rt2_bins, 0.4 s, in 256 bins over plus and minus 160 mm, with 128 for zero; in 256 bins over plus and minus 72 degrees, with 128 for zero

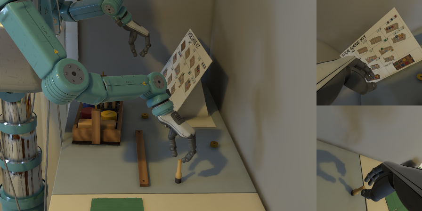R 520 -269 95, 0 0 -100, 77 -64 0, 21, tips 15 29 125, 24 65 125, 6 65 126. L 417 310 214, 0 0 -100, -96 -30 0, 13, tips 15 -33 124, 24 -61 125, 6 -61 125. Base. Camera 325 -1461 800, 9 91 -41, 100 -8 5

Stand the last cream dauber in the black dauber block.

0 128 128 115 128 128 128 199 128 128 128 128 128 128 128 128 128 128 128 128 128 128 128 221 128 128 128 128 128 128 128 128 128 128 128 128
